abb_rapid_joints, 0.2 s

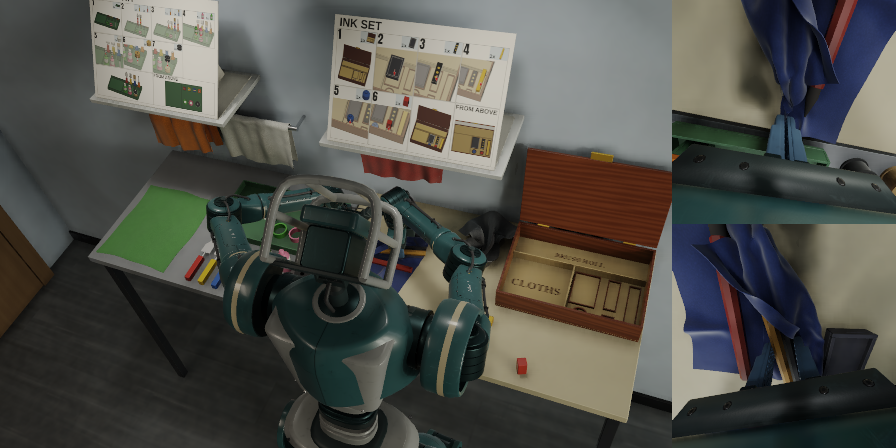R joints 66 -10 -79 47 61 -84 -45, 513 84 19, 3 0 -100, 98 20 3, 28. L joints 74 47 -96 89 79 -73 -46, 483 255 17, -1 0 -100, -100 0 1, 2. Torso joints 429. Base. Camera -568 -419 1512, 56 36 -75, 39 -91 -15
T_ROB_R: MoveAbsJ [65.8,-10.3,-78.8,47.2,60.6,-83.6,-45.0], vmax, fine, tool0;
T_ROB_R: g_MoveTo 27.9;
T_ROB_L: MoveAbsJ [73.6,46.9,-95.5,89.1,79.0,-72.6,-45.6], vmax, fine, tool0;
T_ROB_L: g_MoveTo 2.2;
Set_torso [429.1];
Set_base [0.0,0.0,0.0];

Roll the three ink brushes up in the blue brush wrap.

T_ROB_R: MoveAbsJ [65.7,-8.2,-78.6,50.5,60.7,-84.6,-44.0], vmax, fine, tool0;
T_ROB_R: g_MoveTo 22.1;
T_ROB_L: g_MoveTo 3.9;
Set_base [0.1,0.0,0.0];
